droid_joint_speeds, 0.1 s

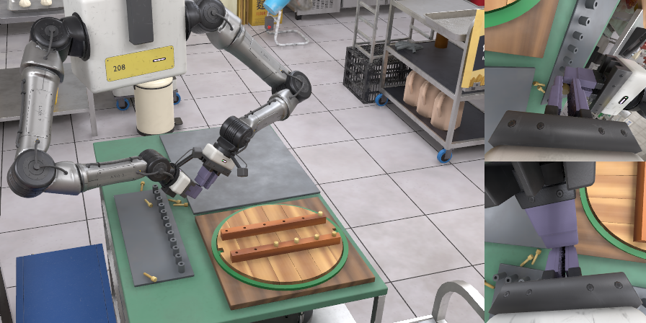R joints 49 29 -99 116 41 -37 5, 300 51 954, 0 71 -71, 100 0 0, 5. L joints 22 46 -63 126 57 -56 63, 301 80 976, 0 -64 -77, 0 -77 64, 12. Torso joints 595. Base. Camera 1705 -666 1982, -73 46 -51, 52 85 1

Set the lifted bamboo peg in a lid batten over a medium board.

[0.00, 0.00, 0.00, 0.00, 0.00, 0.00, 0.00, 0.80, 0.00, 0.00, 0.00, 0.00, 0.00, 0.00, 0.00, 1.00, 0.000, 0.000, 0.000, 0.00]
